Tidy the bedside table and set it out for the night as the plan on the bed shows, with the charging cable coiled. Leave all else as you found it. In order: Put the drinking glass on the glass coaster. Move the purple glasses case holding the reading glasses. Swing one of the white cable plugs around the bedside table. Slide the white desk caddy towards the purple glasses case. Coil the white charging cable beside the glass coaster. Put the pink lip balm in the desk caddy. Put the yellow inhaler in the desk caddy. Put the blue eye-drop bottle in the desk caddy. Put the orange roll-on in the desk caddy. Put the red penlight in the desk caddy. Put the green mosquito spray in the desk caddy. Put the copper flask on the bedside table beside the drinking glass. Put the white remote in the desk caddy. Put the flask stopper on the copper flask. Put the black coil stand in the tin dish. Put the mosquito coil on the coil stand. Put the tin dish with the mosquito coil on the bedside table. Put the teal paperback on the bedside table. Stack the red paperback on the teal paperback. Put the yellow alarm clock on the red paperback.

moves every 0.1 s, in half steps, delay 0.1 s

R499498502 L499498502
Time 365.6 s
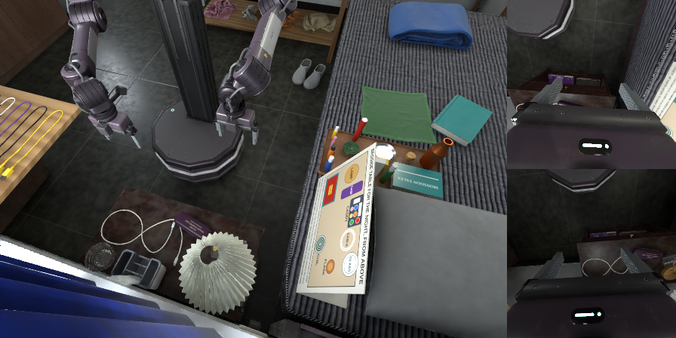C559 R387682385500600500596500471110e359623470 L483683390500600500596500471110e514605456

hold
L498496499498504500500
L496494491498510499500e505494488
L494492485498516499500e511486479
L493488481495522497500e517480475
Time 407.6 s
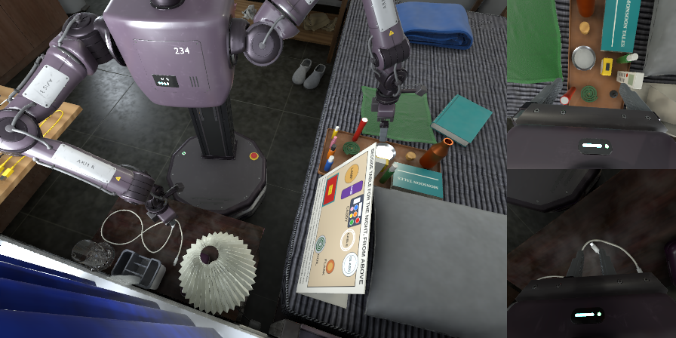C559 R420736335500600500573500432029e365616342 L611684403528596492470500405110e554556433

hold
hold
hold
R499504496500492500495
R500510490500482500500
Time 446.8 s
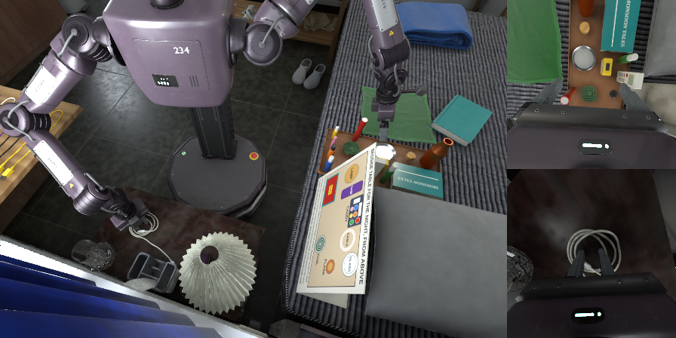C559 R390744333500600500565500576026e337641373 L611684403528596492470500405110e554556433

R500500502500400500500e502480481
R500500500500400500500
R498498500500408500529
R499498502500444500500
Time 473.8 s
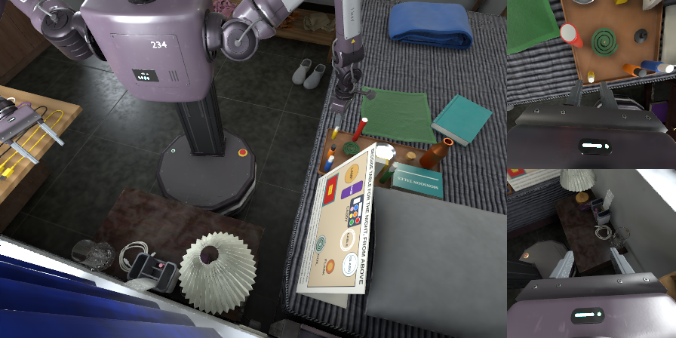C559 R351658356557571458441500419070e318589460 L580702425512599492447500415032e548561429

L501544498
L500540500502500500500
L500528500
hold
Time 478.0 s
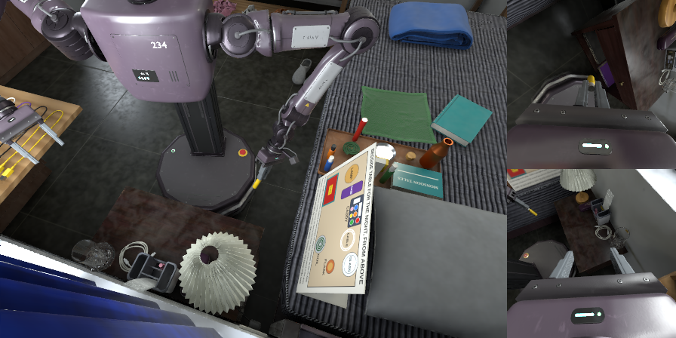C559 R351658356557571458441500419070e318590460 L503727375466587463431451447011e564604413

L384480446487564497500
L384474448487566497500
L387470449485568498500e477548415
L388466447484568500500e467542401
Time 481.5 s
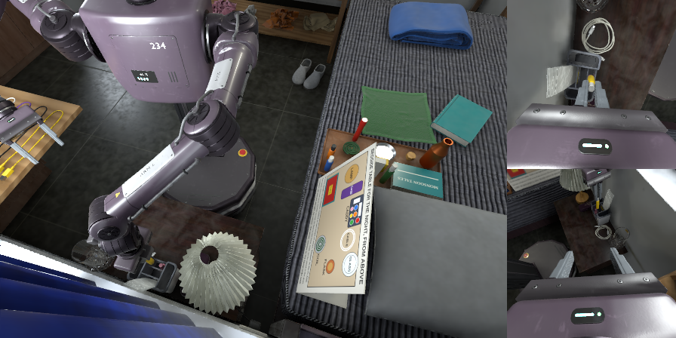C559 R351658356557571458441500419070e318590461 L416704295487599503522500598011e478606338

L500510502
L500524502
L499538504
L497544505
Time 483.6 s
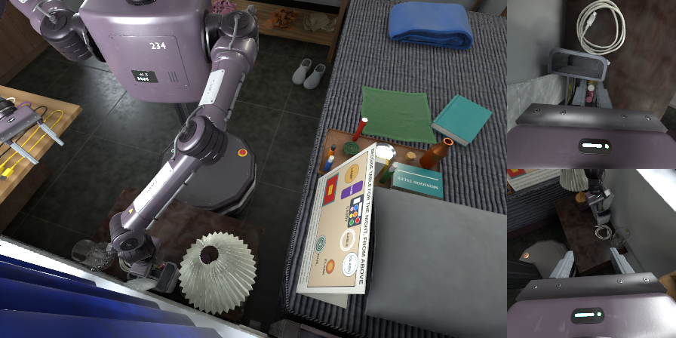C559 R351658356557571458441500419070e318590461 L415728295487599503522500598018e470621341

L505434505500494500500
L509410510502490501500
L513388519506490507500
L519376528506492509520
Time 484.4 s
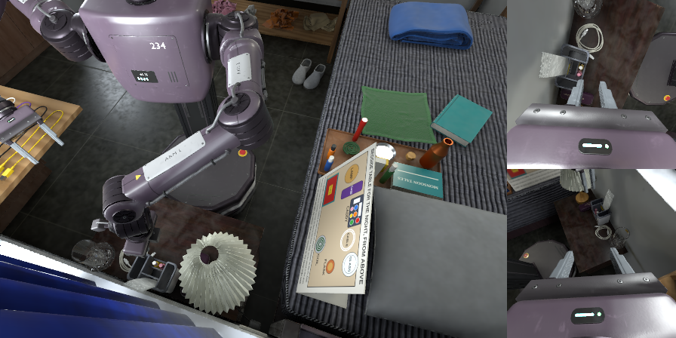C559 R351658356557571458441500419070e318590461 L423689304479598506508496600036e499598338

L611448543500438500500
L624470537498432500500
L632496527496430501500
L632514517495430503500
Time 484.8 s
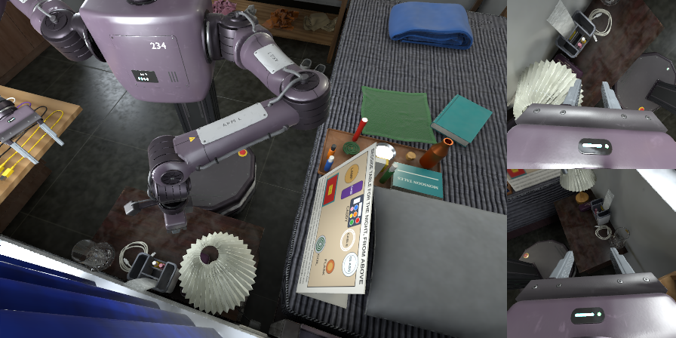C559 R351658356557571458441500419070e318590461 L447677313477597495463497593038e528596348

L633524513493430504500e597522592
L632528511493432506500e582518597
L633530515494430508500
L633528521494428508500
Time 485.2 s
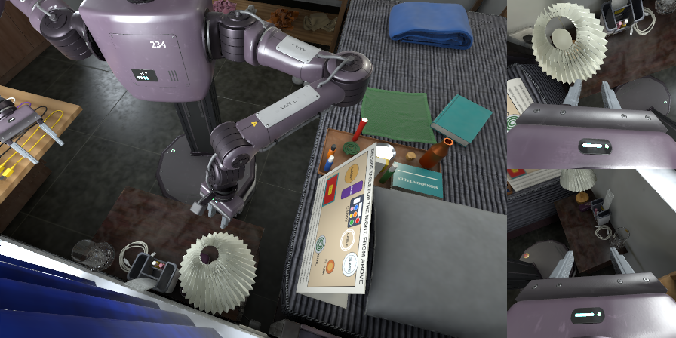C559 R351658356557571458441500419070e318589460 L476681315481596478421498561038e550600369

L630522528494428510500
L628518537495426512500
L628512545495422512500
L625508556497418511500e511512629
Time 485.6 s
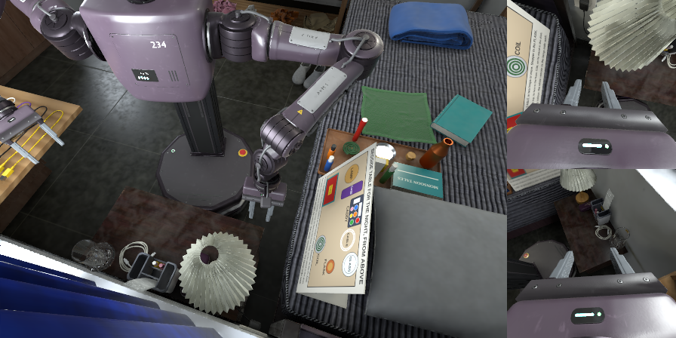C559 R351658356557571458441500419070e318589460 L502686320488594467402494516038e562605397

L617504572498418511500e498516626
L605498585500418510500e486514619
L596496598504420507500
L590498608507424504500
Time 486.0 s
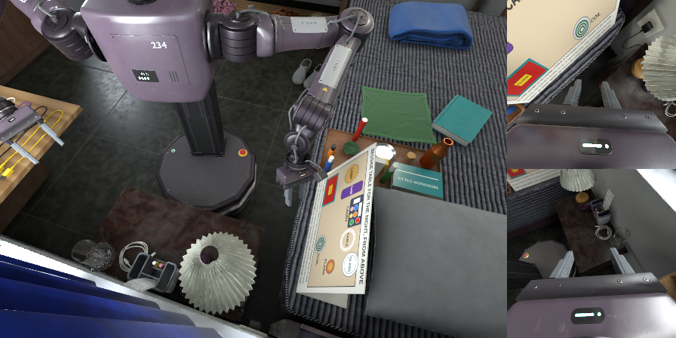C559 R351658356557571458441500419070e318590460 L529687333503593462412485456038e563608425

L585500613508428498500
L583504613512434489500
L583510613514442482500e479470542
L581516614513448478500e483450531
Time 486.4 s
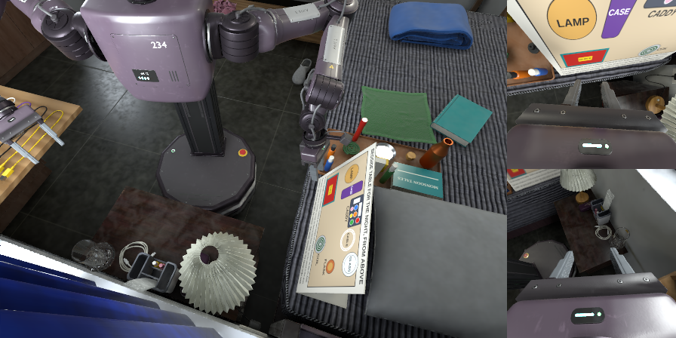C559 R351658356557571458441500419070e318590460 L551687360524594476456489411038e556606445

L571524604509456477500
L556528585505464480500
L537524559503474487500
L521520534502484493500
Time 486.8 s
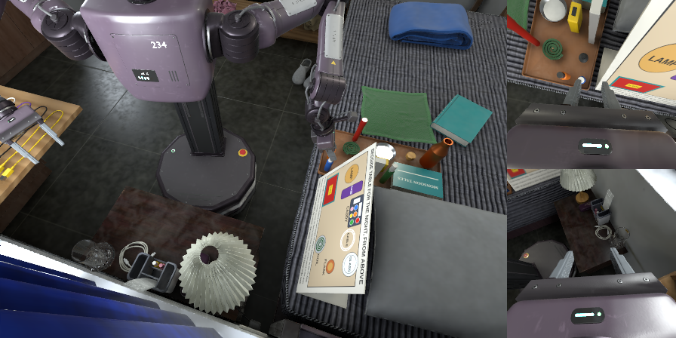C559 R351658356557571458441500419070e318589460 L566692380542590492485498401038e552598452

L510512516501492496500
L504504507500496498500
L500500502500498500500
hold
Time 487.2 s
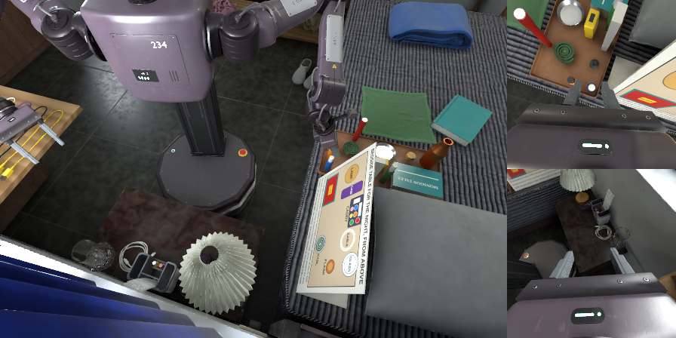C559 R351658356557571458441500419070e318589460 L570695387547588498497500400038e552597452

L500500500
hold
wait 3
L498500499
hold
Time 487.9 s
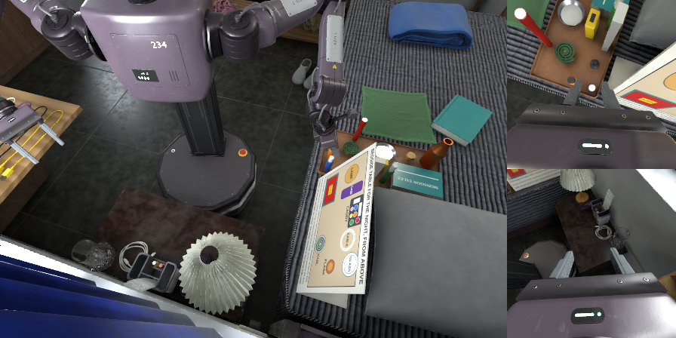C559 R351658356557571458441500419070e318589460 L570695387547588499497500400038e552597452

L498500500
hold
hold
L500510500
L501524498
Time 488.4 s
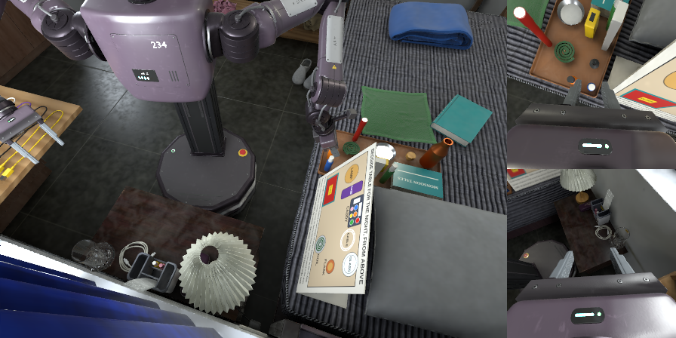C559 R351658356557571458441500419070e318589460 L570696387547588499497500400038e552597451

L501536498e512510483
L501544498e514512480
L500540498e512508481
L500528500e509504485
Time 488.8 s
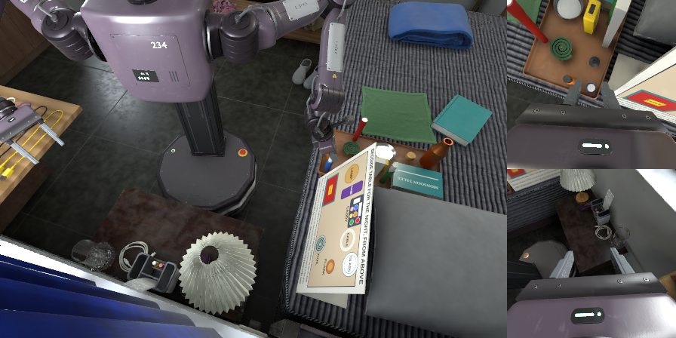C559 R351658356557571458441500419070e318590460 L570703386547588499497500400038e555599447

L500514502
hold
L498498500
L498498500500500500471
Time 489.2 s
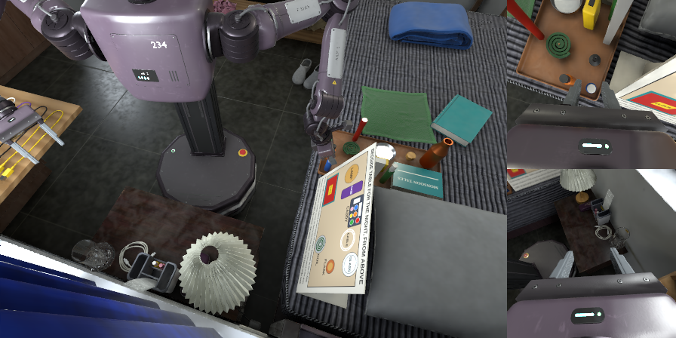C559 R351658356557571458441500419070e318589460 L570707386547588499497500400038e556600445

hold
hold
hold
hold
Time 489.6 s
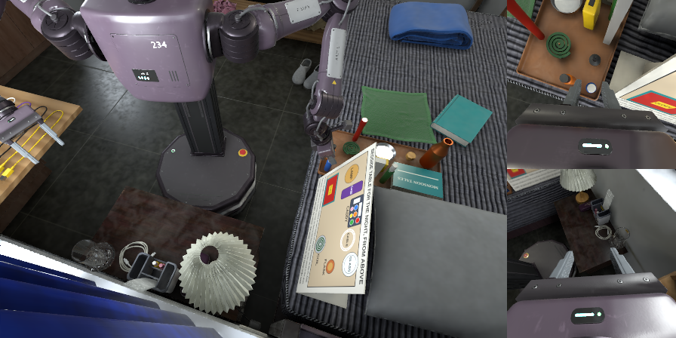C559 R351658356557571458441500419070e318589460 L570707386547588499497500400038e556600445

hold
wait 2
L500498500
L500488500
L500476500
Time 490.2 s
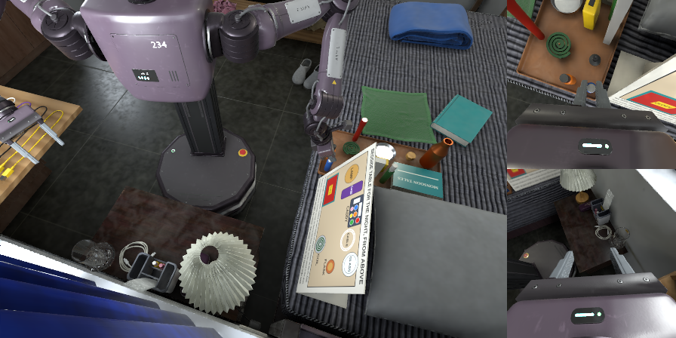C559 R351658356557571458441500419070e318589460 L570707386547588499497500400015e556600445

L499464502
L500454502
L500460502e490500519
L500472502
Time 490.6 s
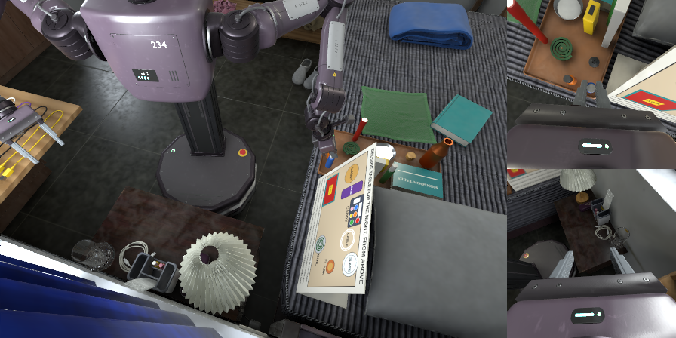C559 R351658356557571458441500419070e318589460 L570700386547588498497500400015e554598449

L500486500
hold
hold
hold
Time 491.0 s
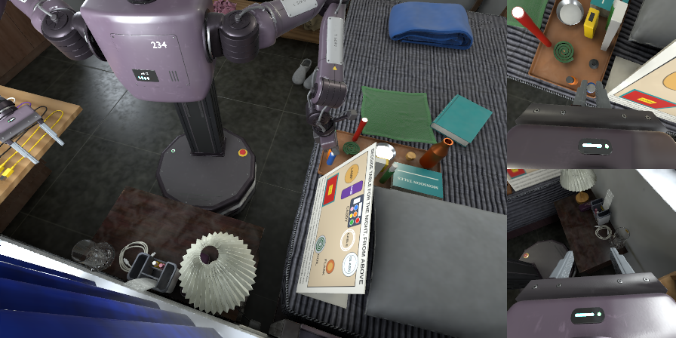C559 R351658356557571458441500419070e318590460 L570696386547588499497500400015e553598451

L493494498500510500500
L485492491500522500500
L466500478500536500500
L446512458500548500500e495500505
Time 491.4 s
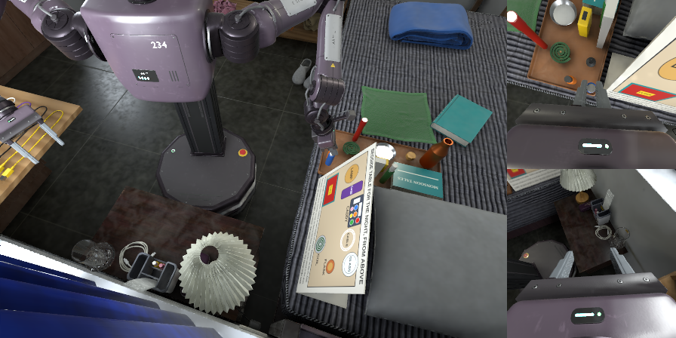C559 R351658356557571458441500419070e318590460 L568695384547588493486500401015e551597453

L434524425498556500500e517510475
L428530398498560500500e542516434
L419526388500562500500e547524412
L413516389500560500500e541526406
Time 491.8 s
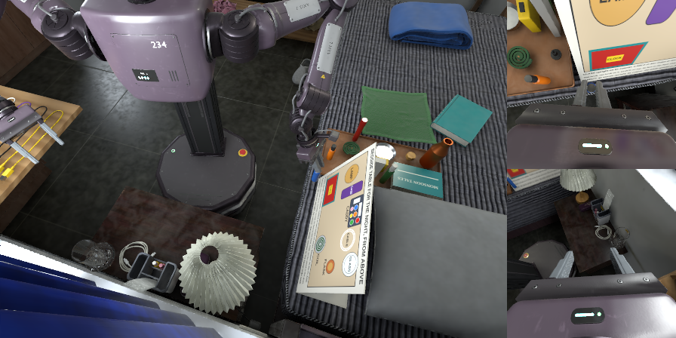C559 R351658356557571458441500419070e318590460 L552701367540588475445501416015e556599446

L403508400498558500500e532522406
L394504411500558500500e523522400
L382502424500558502500
L377500433499556502500
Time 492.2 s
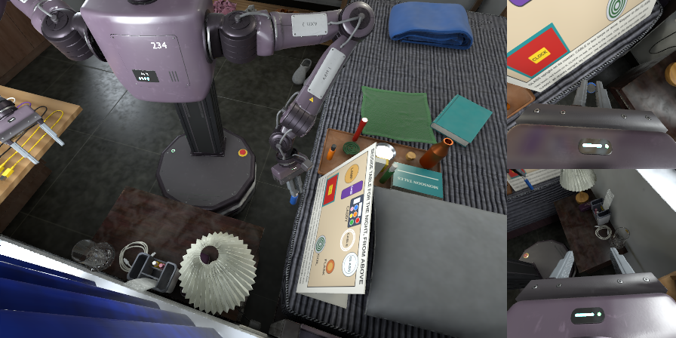C559 R351657356557571458441500419070e318590460 L530703345525588460414501449015e563605423

L370502447500556500500
L366496457500556500500
L366490465500556502500
L364486474500556502500
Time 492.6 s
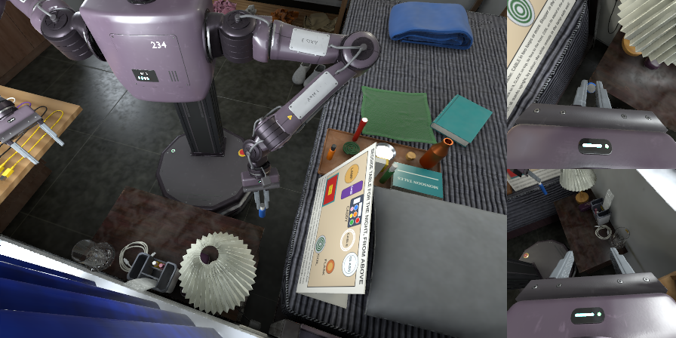C559 R351658356557571458441500419070e318589460 L504703335508588454401501485015e563609399

L362480476498554500500e460510388
L364476476498554500500e450502389
L367476471500556500500e441498395
L370476464500556500500
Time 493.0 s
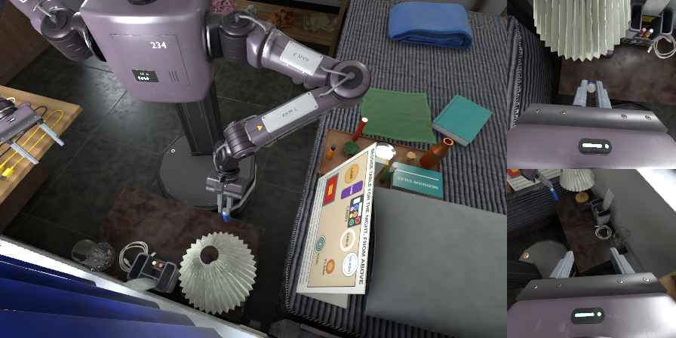C559 R351658356557571458441500419070e318589460 L470699328485588455405501533015e554611375

L377478452500556502500
L383480436500558502500
L395480423500558502500
L406484412500558500500
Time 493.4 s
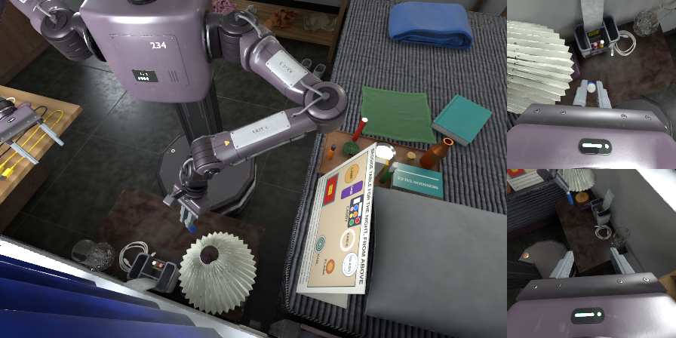C559 R351658356557571458441500419070e318589461 L443695316468589467429500570015e538611356

L416488401500560500500e416484444
L426494399499562502500e407486449
L441508411499560502500
L458522430498554500500
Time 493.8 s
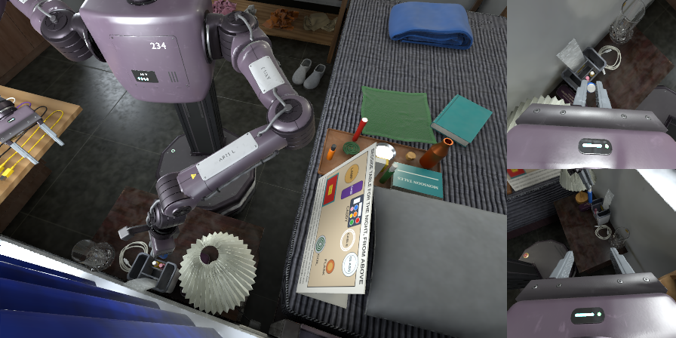C559 R351658356557571458441500419070e318590461 L424693295456589485468500595015e519608343

L477524456498538500500
L490520478498524500500
L500512492500512500500
L501504498500504500500
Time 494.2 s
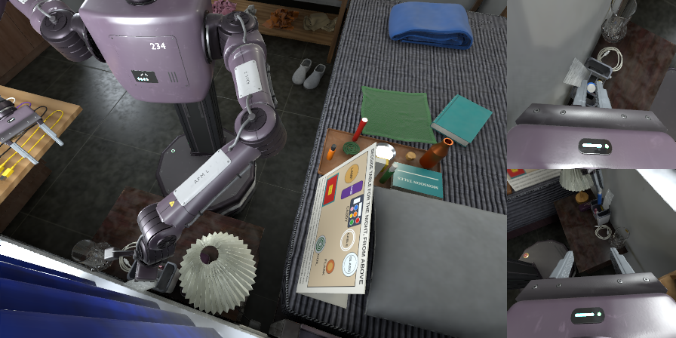C559 R351658356557571458441500419070e318590461 L419698287453588497493500600015e503609338

L502502500
hold
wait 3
L502498501
L504498501
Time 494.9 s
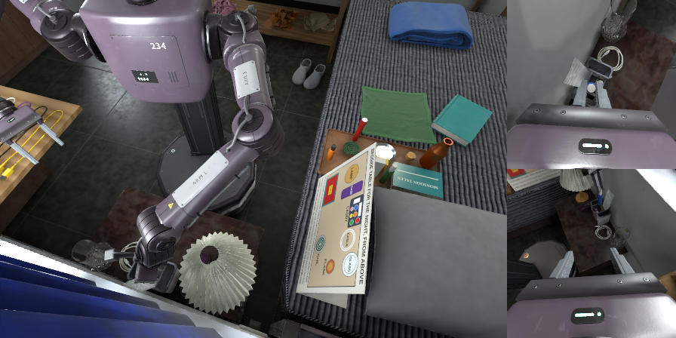C559 R351658356557571458441500419070e318590461 L419699286453588498495500600015e501609338

hold
hold
hold
L503506505
L504514509
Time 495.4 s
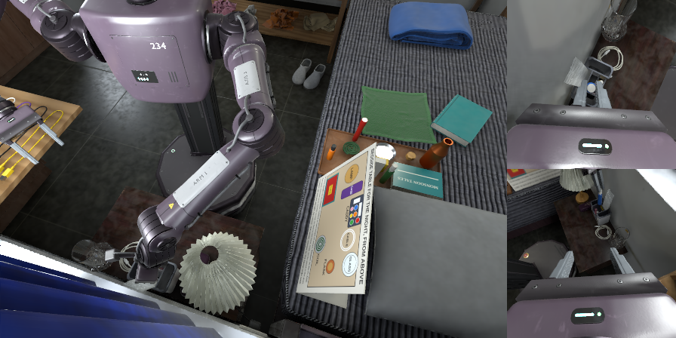C559 R351658356557571458441500419070e318590461 L419699286453588498495500600015e502609338

L504522507
L503524503500502500500
L500524498
L499524494
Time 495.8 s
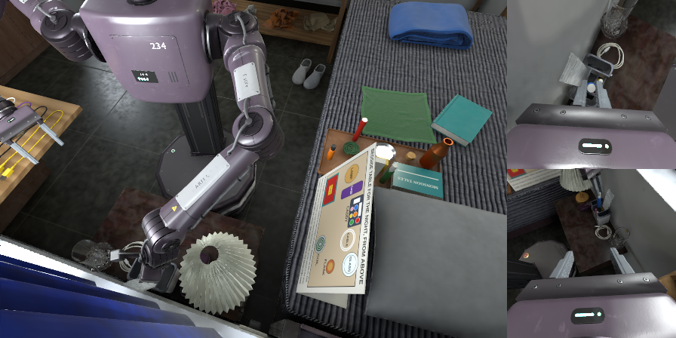C559 R351658356557571458441500419070e318590461 L420704287454589498496500600015e501612338

L499528496
L500534500
L500542502
L501548504
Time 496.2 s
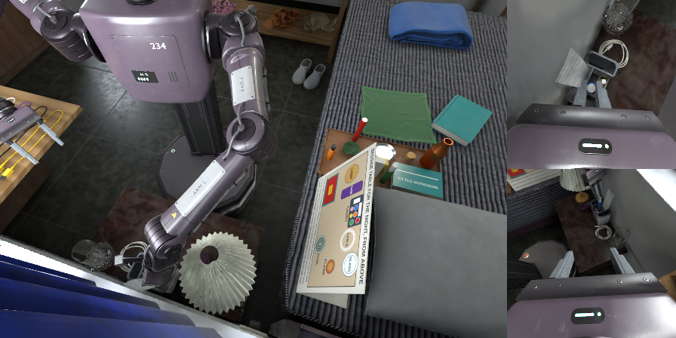C559 R351658356557571458441500419070e318590461 L419712286454589498496500600015e498616338

L503544503
L503534503500500500514
L500518502500500500509
hold
